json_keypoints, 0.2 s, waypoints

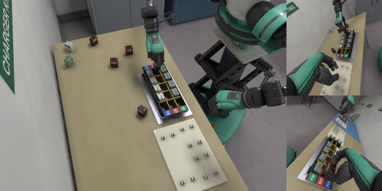R 467 -18 929, 0 0 -100, 16 99 0, 36, tips 14 20 125, 23 70 126, 6 72 125, -10 43 55, -22 42 51. L 401 372 1004, 3 -4 -100, -62 78 -5, 13, tips 15 -33 124, 24 -61 126, 6 -61 125, -10 -41 66, -22 -39 60. Base. Camera 857 701 1751, -24 -54 -80, -92 40 0
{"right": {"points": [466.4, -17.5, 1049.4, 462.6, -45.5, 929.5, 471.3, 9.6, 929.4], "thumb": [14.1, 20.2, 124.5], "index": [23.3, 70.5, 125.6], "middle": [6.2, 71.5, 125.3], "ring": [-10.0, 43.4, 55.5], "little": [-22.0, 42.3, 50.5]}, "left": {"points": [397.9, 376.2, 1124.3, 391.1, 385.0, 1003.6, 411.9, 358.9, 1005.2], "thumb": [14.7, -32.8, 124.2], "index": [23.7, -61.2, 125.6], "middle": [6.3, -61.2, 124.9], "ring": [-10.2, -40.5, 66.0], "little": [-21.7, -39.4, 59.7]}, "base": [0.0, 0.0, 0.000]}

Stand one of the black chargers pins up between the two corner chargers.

{"right": {"points": [466.0, -16.3, 1043.5, 463.5, -36.9, 923.5, 470.0, 4.2, 923.5], "thumb": [14.3, 32.3, 122.5], "index": [23.2, 65.6, 124.8], "middle": [6.0, 64.8, 123.2], "ring": [-10.2, 43.7, 55.3], "little": [-21.4, 41.8, 51.0]}, "left": {"points": [397.6, 376.1, 1124.1, 390.4, 385.4, 1003.4, 412.0, 358.3, 1005.0], "middle": [6.3, -61.3, 124.9], "ring": [-10.3, -40.6, 65.5], "little": [-21.5, -39.4, 59.7]}}
